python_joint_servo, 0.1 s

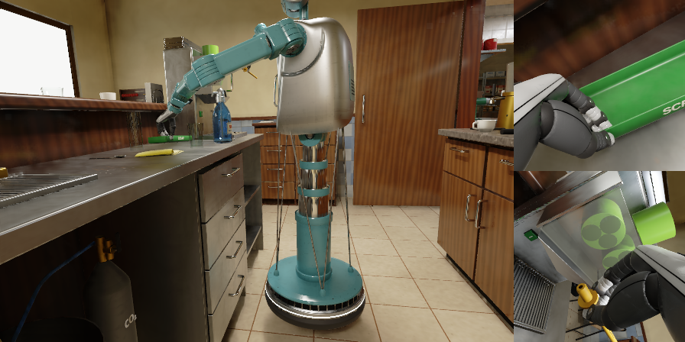R joints 118 52 -85 129 61 -111 67, 443 -273 1288, 17 -41 -90, 96 -12 24, 4, tips 15 36 125, 21 55 126, 4 56 125. L joints 66 36 -76 76 42 -53 71, 619 213 945, 4 -25 -97, -96 -28 3, 0, tips 15 -40 124, 21 -51 124, 8 -53 124. Torso joints 400. Base. Camera -296 1326 1026, 39 -90 -18, -92 -39 -4
right.servo_j([2.064, 0.901, -1.487, 2.247, 1.073, -1.929, 1.164])
right.gripper.move(0.004)
right.move_thumb(0.015, 0.036, 0.125)
right.move_index(0.021, 0.055, 0.126)
right.move_middle(0.004, 0.056, 0.125)
left.servo_j([1.151, 0.633, -1.333, 1.328, 0.741, -0.924, 1.242])
left.gripper.move(0.000)
left.move_thumb(0.015, -0.040, 0.124)
left.move_index(0.021, -0.051, 0.124)
left.move_middle(0.008, -0.053, 0.124)
torso.move(0.400)
base.move(0.000, 0.000, 0.000)

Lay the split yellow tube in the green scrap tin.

right.gripper.move(0.000)
right.move_thumb(0.014, 0.041, 0.123)
right.move_index(0.021, 0.052, 0.124)
right.move_middle(0.004, 0.055, 0.125)
left.servo_j([1.152, 0.635, -1.357, 1.322, 0.737, -0.904, 1.258])
left.move_thumb(0.020, -0.063, 0.114)
left.move_index(0.020, -0.041, 0.119)
left.move_middle(0.005, -0.041, 0.118)
